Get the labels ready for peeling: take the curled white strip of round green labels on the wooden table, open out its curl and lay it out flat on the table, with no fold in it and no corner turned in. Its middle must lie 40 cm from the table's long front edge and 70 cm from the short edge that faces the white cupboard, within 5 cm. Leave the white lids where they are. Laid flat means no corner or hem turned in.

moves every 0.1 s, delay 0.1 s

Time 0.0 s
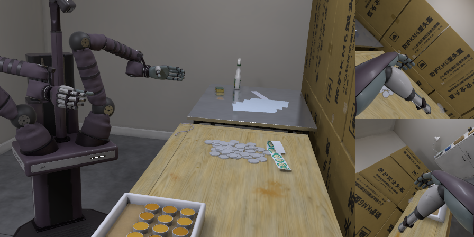C516 R417582604600508499500487401114t515476637i521609641m504609641r487610636l472611618e275563642 L492582730549509414413510451114t515524637i521391641m504391641r487390636l472389618e385544709

hold
Lt508495502i500496499m500499500
Lt538472503i502482494m500491500r500495499l500499500
Lt566435490i503471487m500467495r498482496l497494496
Lt560404465i505461476m500459490r497467489l494487491
Lt515394447i503475483m500455478r496463483l489479483
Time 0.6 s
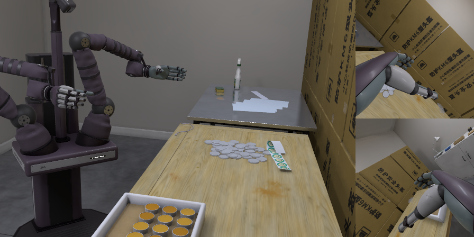C516 R417582604600508499500487401114t515476637i521609641m504609641r487610636l472611618e275563642 L492582730549509414413510451098t573480635i523366631m504367639r486377634l470388617e385544709

Lt482423457i502487490m500474483r497473484l490479481
Lt475460476i501492492m500489491r498487489l494490491
Lt485488494i501496496m500502501r499493493l498496496
Lt494503507i502506506m500539523r500511509l499501501
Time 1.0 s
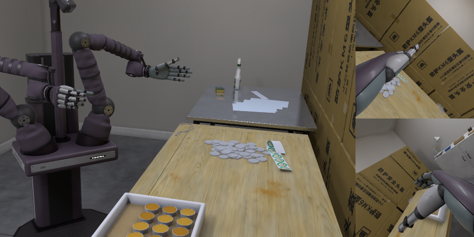C516 R417582604600508499500486401114t515476637i521609641m504609641r487610636l472611618e275563642 L492582730549509414413510451032t567385584i526343613m504333620r483343615l460368602e385544709

Lt491513515i503518516m501606513r504573526l502534518
Lt482520518i503531522m502627459r508623491l512586508
Lt475520513i502523515m501585425r508606436l518597463
Lt481513506i501515508m501525439r505548424l514559437
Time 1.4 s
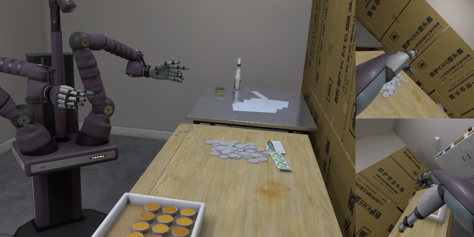C516 R417582604600508499500487401114t515476637i521609641m504609641r487610636l472611618e275563642 L492582730549509413413510452000t550400602i530368633m505462609r489449624l468435618e385544709

Lt488506502i499511505l506514451
Lt497503501m500499494
Lt499502501l501499495
Lt500502500
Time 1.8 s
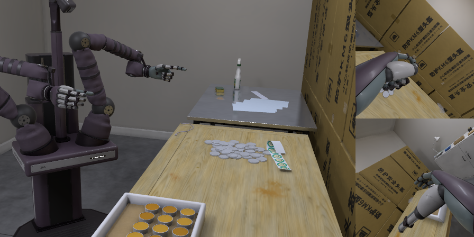C516 R417582604600508499500486401114t515476637i521609641m504609641r487610636l472611618e275563642 L492582730549509414413510451000t535410605i529382640m506469568r492470562l478470557e385544709

L501502501500500501500m500500499
L502505503501501503500
L504509505502501506500e503497509
R500499501 L506514508503501508500e504496514
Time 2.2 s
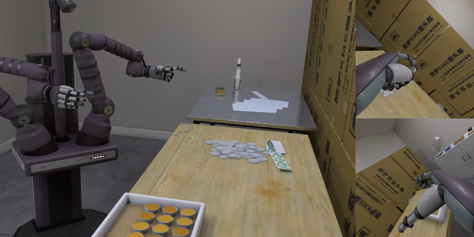C516 R416582604600508499500487401114t515476637i521609641m504609641r487610636l472611618e275563642 L493583730549511413413508452000t534411605i529382640m505469567r492470561l479470556e386543710

L508518510504502510500e506495518
L510523513505502513500e509494521
L511527516506502515500e512494524
L513530519508502516500e514494526
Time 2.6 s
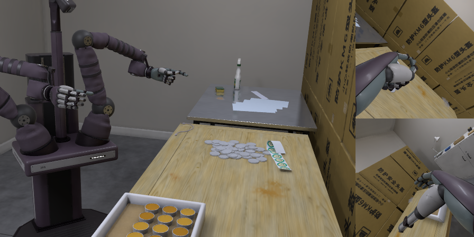C516 R416582604600508499500487401114t515476637i521609641m504609641r487610636l472611618e275563642 L495590733545521413411500454000t534411605i529382640m505469567r492470561l479470556e389541717

L514534523511502517500e517494529
L516537526513502518500e521494531
L519539531516502519500e524495533
L523540535518502518500e528497534
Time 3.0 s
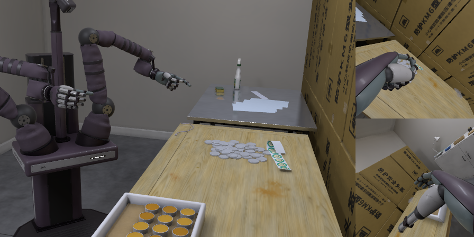C516 R416582604600508499500487401114t515476637i521609641m504609641r487610636l472611618e275563642 L500602741536540416411487456000t534411605i529382640m505469567r492470561l479470556e396539727

L527539538521503517500e532499534
L532538541524503515500e536500533
L539534543526503513500e540502531
R500500500 L547530544529504510500e544504528
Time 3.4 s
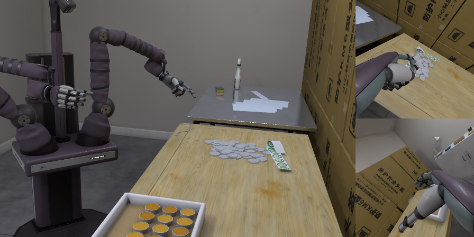C516 R417582604600508499500487401114t515476637i521609641m504609641r487610636l472611618e275563642 L507615753525562425412481455000t534411605i529382640m505469567r492470561l479470556e405539736

L556525543530505506500e547507525
L566519539532506502500e550510521
L576511532533508498500e552513517
L585503522533510494500e553515511
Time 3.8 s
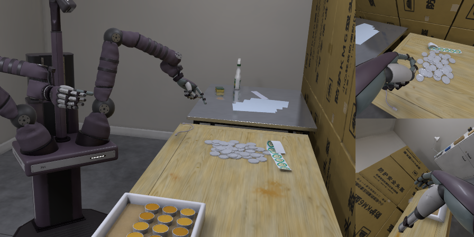C516 R417582604600508499500486401114t515476637i521609641m504609641r487610636l472611618e275563642 L528627770514587453411491456000t534411605i529382640m505469567r492470561l479470556e426542746

L592496510532512490500
L595492498531513487500
L593492489528513486500
L585495482524513486500
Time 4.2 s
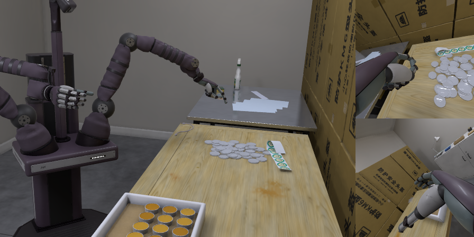C516 R417582604600508499500486401114t515476637i521609641m504609641r487610636l472611618e275563642 L559627774519597484406514470000t534411605i529382640m505469567r492470561l479470556e444548747

L575501479520512487500
L565508478516512488500
L557515476513512489500
L550521473510513491500
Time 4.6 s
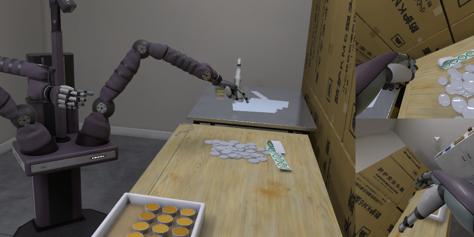C516 R417582604600508499500487401114t515476637i521609641m504609641r487610636l472611618e275563642 L585628768532595502406532489000t534411605i529382640m505469567r492470561l479470556e459556744

L543526467507514493500
L537530463505515495500e529526500
L531533459503516496500e527526498
L525536453501518498500e526526497
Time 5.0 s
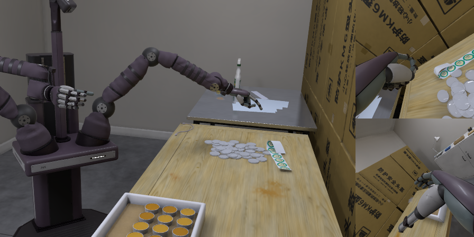C516 R417582604600508499500487401114t515476637i521609641m504609641r487610636l472611618e275563642 L599636758539592505408539506000t534411605i529382640m505469567r492470561l479470556e469565743

L520542447499519500500e526528497
L513540451498517501500e523526497
L507538456497516502500e520524498
L503535460497514502500e517522499
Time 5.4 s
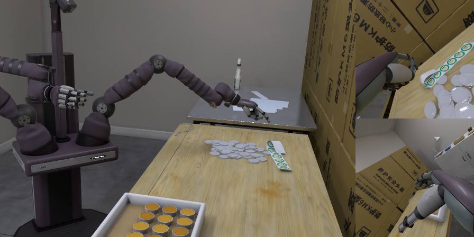C516 R417582604600508499500487401114t515476637i521609641m504609641r487610636l472611618e275563642 L606649740540592497411539525000t534411605i529382640m505469567r492470561l479470556e477574742

L499534464497513503500e515521500
L497530468497512503500
L495526473498510504500
L495522477498509503500
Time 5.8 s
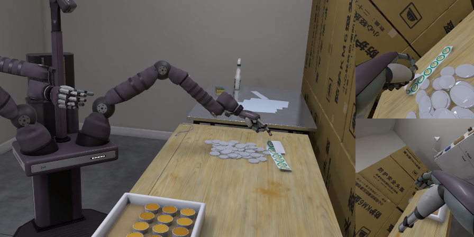C516 R417582604600508499500487401114t515476637i521609641m504609641r487610636l472611618e275563642 L606661727535593489415537538000t534411605i529382640m505469567r492470561l479470556e482580742

L495518481498507503500
L495512487498505502500
L496507492
hold
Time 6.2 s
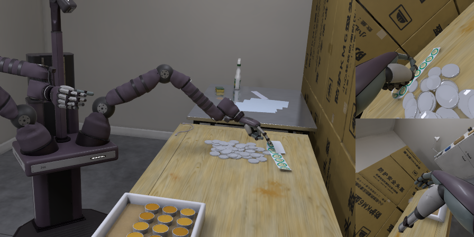C516 R417582604600508499500487401114t515476637i521609641m504609641r487610636l472611618e275563642 L604667721531594485417534544000t534411605i529382640m505469567r492470561l479470556e484583742

hold
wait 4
L498497500
hold
L498497500
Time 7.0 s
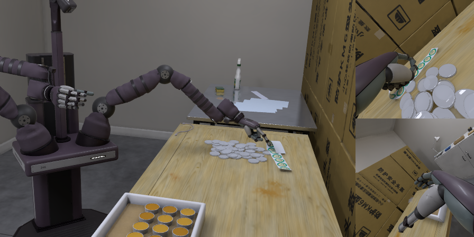C516 R417582604600508499500487401114t515476637i521609641m504609641r487610636l472611618e275563642 L604668721530594484417534544000t534411605i529382640m505469567r492470561l479470556e484583742

hold
hold
L512509498501498502500
L526519496502496503500
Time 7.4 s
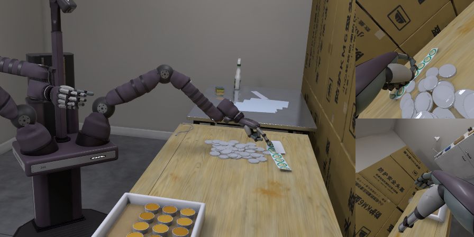C516 R417582604600508499500487401114t515476637i521609641m504609641r487610636l472611618e275563642 L605668720530594484417534543000t534411605i529382640m505469567r492470561l479470556e484584741

L533527495502496504500
L532527496502496504500
L524524497501497503500
L516522496501497502500
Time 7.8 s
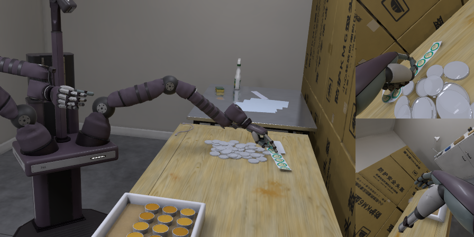C516 R417582604600508499500487401114t515476637i521609641m504609641r487610636l472611618e275563642 L614676719526596488413529540000t534411605i529382640m505469567r492470561l479470556e490596738

L509519498
L505516499
L502513500
L501511500
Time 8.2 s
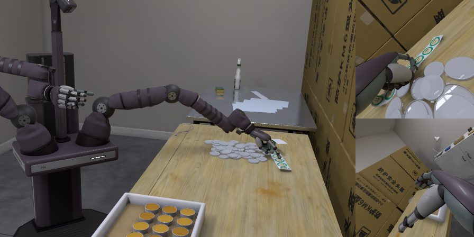C516 R417582604600508499500487401114t515476637i521609641m504609641r487610636l472611618e275563642 L617683718525596489412527539000t534411605i529382640m505469567r492470561l479470556e494607735

L500507500
Li500502501
Li500504502
L497505501
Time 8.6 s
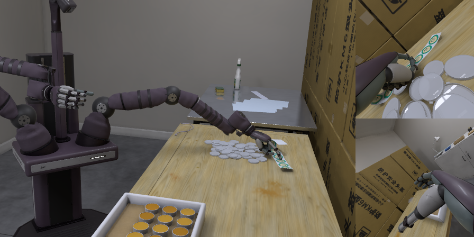C516 R417582604600508499500487401114t515476637i521609641m504609641r487610636l472611618e275563642 L618684718526596488412529539000t534411605i530379639m505469567r492470561l479470556e494609735

Li500506503
Li500507503
hold
hold
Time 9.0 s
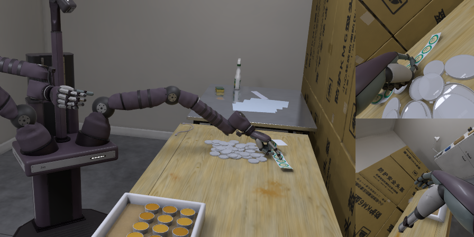C516 R417582604600508499500487401114t515476637i521609641m504609641r487610636l472611618e275563642 L618684718527596488413529539000t534411605i531379639m505469567r492470561l479470556e494609735

hold
Li499507503
hold
Li498508503
Li498509503
L498504500501500501500
L501504499500500498500i498508502
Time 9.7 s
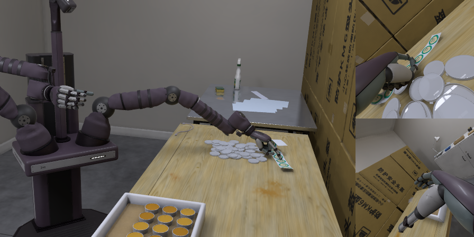C516 R417582604600508499500487401114t515476637i521609641m504609641r487610636l472611618e275563642 L619684718527595488413530539000t534411605i530381640m505469567r492470561l479470556e494609735

L504504498499500497500i499508502
L506504498i499508502
L508503497i499506502
L508503497
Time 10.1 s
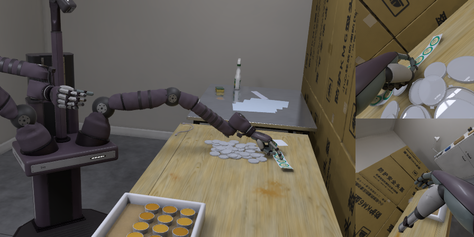C516 R417582604600508499500487401114t515476637i521609641m504609641r487610636l472611618e275563642 L621684717531594486414534538000t534411605i529386641m505469567r492470561l479470556e495613735

L508503496i499503501
L508503496
L506503495
hold
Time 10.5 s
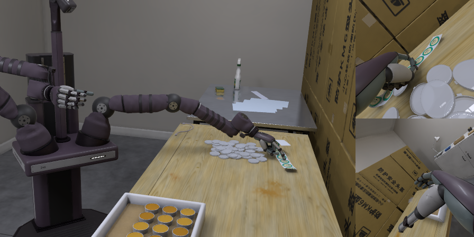C516 R417582604600508499500487401114t515476637i521609641m504609641r487610636l472611618e275563642 L625684716531594486414534538000t534411605i529386641m505469567r492470561l479470556e496621734

hold
L498503499i500502501
hold
Li501501501
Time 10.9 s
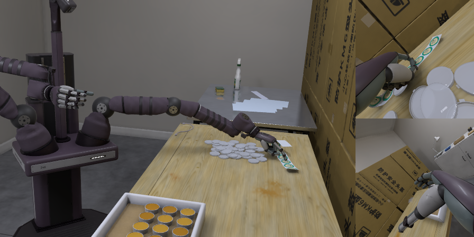C516 R417582604600508499500487401114t515476637i521609641m504609641r487610636l472611618e275563642 L625684715531594486414534538000t534411605i528385641m505469567r492470561l479470556e496624733

Li501501501
Li501500501
hold
Li500502501
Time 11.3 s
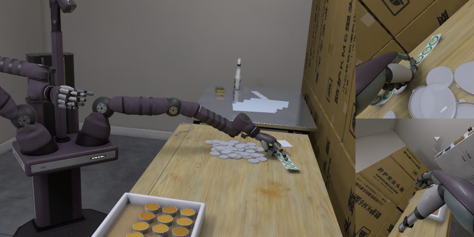C516 R417582604600508499500487401114t515476637i521609641m504609641r487610636l472611618e275563642 L625685715530594486414533538000t534411605i530381640m505469567r492470561l479470556e496624733

hold
hold
L497498501i500503500
L498494501
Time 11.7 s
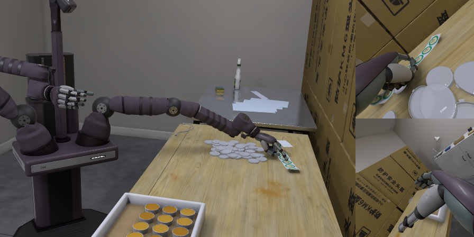C516 R417582604600508499500487401114t515476637i521609641m504609641r487610636l472611618e275563642 L625685715530594486414533538000t534411605i529381640m505469567r492470561l479470556e496624733

L498489501
L499485499i500502501
L499485487500501499500i500499500
L500489473500502499500
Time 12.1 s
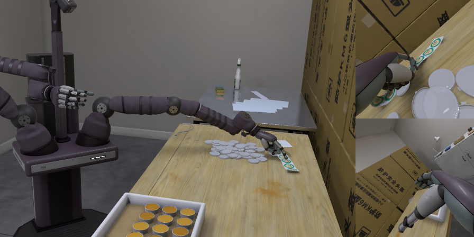C516 R417582604600508499500487401114t515476637i521609641m504609641r487610636l472611618e275563642 L625681714530594487414533538000t534411605i529384641m505469567r492470561l479470556e496621733

L500494462500503499500
L500498460500503499500
L499500471
hold
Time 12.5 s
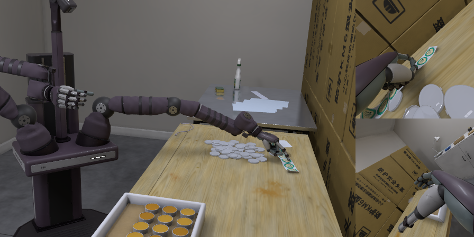C516 R417582604600508499500487401114t515476637i521609641m504609641r487610636l472611618e275563642 L625681702530594486415533541000t534411605i530383640m505469567r492470561l479470556e496622727

hold
hold
hold
hold
L499503501499499498500
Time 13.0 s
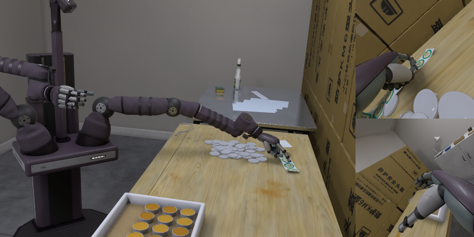C516 R417582604600508499500487401114t515476637i521609641m504609641r487610636l472611618e275563642 L625681701530594485415534541000t534411605i530383640m505469567r492470561l479470556e496622727

L497509500499498498500
L496512499499498498500e500491505
L496512498499498498500
L497509499
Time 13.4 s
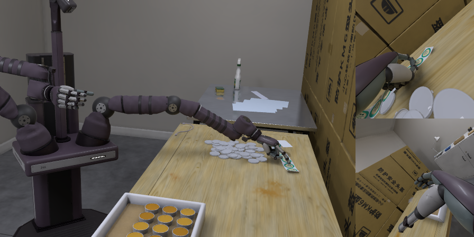C516 R417582604600508499500487401114t515476637i521609641m504609641r487610636l472611618e275563642 L625684701533593485415536539000t534411605i529383640m505469567r492470561l479470556e496619728

L497508500
L497505499500499499500
hold
hold
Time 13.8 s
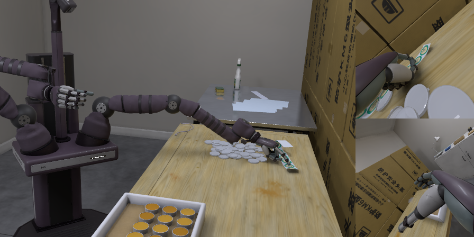C516 R417582604600508499500487401114t515476637i521609641m504609641r487610636l472611618e275563642 L625686700535592484416538538000t534411605i529380639m505469567r492470561l479470556e496619729

hold
Li500504502
hold
L498501499i500505502
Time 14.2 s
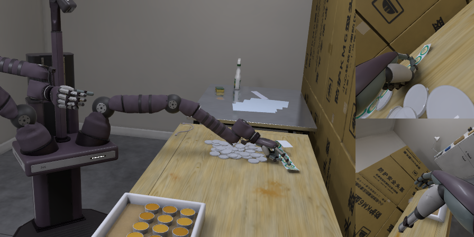C516 R417582604600508499500487401114t515476637i521609641m504609641r487610636l472611618e275563642 L625686700535592484416538537000t534411605i530380639m505469567r492470561l479470556e496619729

L497502495
L497502491i500505502
L496502488i500505502
L496502487
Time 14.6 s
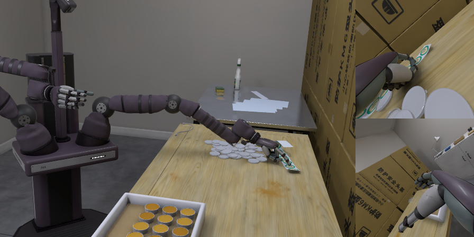C516 R417582604600508499500487401114t515476637i521609641m504609641r487610636l472611618e275563642 L625686698535592484416539537000t534411605i529381640m505469567r492470561l479470556e496619728

L496502487i500506502
L496502488
Li501506502
hold
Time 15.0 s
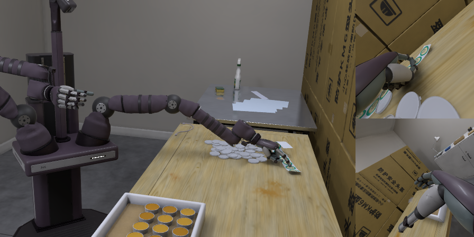C516 R417582604600508499500487401114t515476637i521609641m504609641r487610636l472611618e275563642 L625686695535592484416539537000t534411605i529382640m505469567r492470561l479470556e496618727

hold
Li501506502
hold
hold
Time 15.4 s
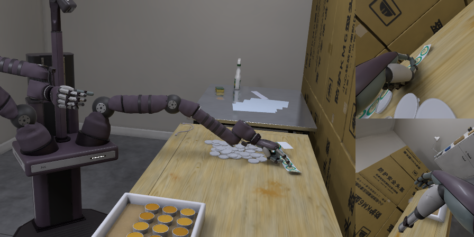C516 R417582604600508499500487401114t515476637i521609641m504609641r487610636l472611618e275563642 L625686694535592484416539537000t534411605i530382640m505469567r492470561l479470556e496618727

hold
hold
hold
hold
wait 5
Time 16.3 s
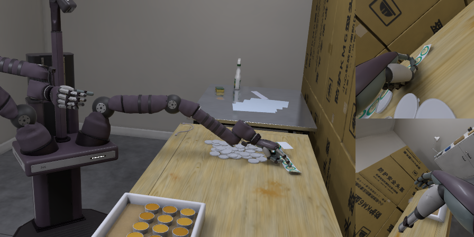C516 R417582604600508499500487401114t515476637i521609641m504609641r487610636l472611618e275563642 L625686694535592484416539537000t534411605i530382640m505469567r492470561l479470556e496618726

hold
L496503499i500506501
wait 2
Li501507502
Li501507503
hold
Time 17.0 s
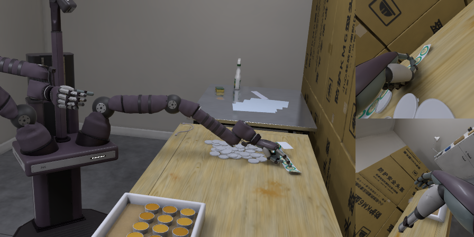C516 R417582604600508499500487401114t515476637i521609641m504609641r487610636l472611618e275563642 L625686694535592484415539537000t534411605i529382640m505469567r492470561l479470556e496618726

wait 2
L496503499
hold
Li501507503
hold
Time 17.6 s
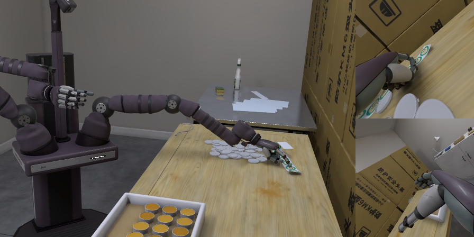C516 R417582604600508499500487401114t515476637i521609641m504609641r487610636l472611618e275563642 L625685694535592484415539537000t534411605i529383640m505469567r492470561l479470556e496618726

L496503499
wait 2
L496504498
Li501506501
hold
Li502505501
hold
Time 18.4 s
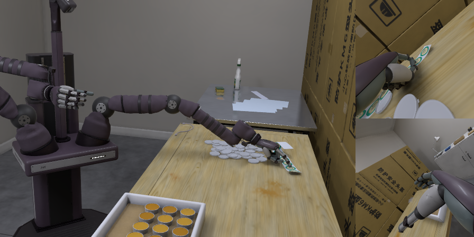C516 R417582604600508499500487401114t515476637i521609641m504609641r487610636l472611618e275563642 L625685694536592484415539537000t534411605i529383640m505469567r492470561l479470556e496619726

hold
L496503498i502505502
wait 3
Li502504502
hold
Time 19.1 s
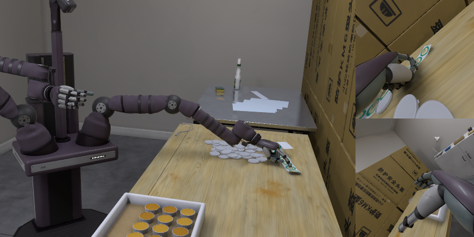C516 R417582604600508499500487401114t515476637i521609641m504609641r487610636l472611618e275563642 L625685694536592484416539537000t534411605i529384641m505469567r492470561l479470556e496619726

hold
Li502503501
hold
L495504497i503502500
hold
Li503502500
hold
